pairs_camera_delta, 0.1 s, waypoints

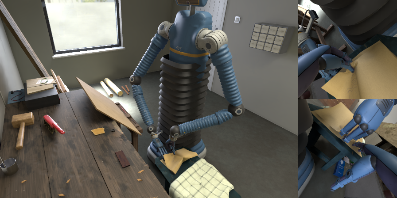R 104 486 1693, 10 94 31, 46 24 -86, 116, tips 16 -20 141, 26 154 118, 4 172 118, -17 156 119. L 210 458 1632, 22 97 12, 57 -3 -82, 0, tips 14 -35 143, 24 -45 142, 6 -48 143, -9 -35 59. Camera 1569, 1 -88 -48

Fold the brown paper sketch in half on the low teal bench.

R: position x=+0 y=+1 z=+0 rotation rx=+0.9 ry=-0.4 rz=+0.4 thumb thumb_x=+0 thumb_y=+0 thumb_z=+0 index index_x=+0 index_y=-1 index_z=+1 middle middle_x=+0 middle_y=+0 middle_z=+0 ring ring_x=+0 ring_y=-1 ring_z=+1 | L: position x=-1 y=+0 z=+1 rotation rx=-0.3 ry=+0.0 rz=-0.5 thumb thumb_x=+1 thumb_y=-9 thumb_z=-1 index index_x=-1 index_y=+3 index_z=-1 middle middle_x=+0 middle_y=+5 middle_z=-3 ring ring_x=+0 ring_y=+1 ring_z=+0
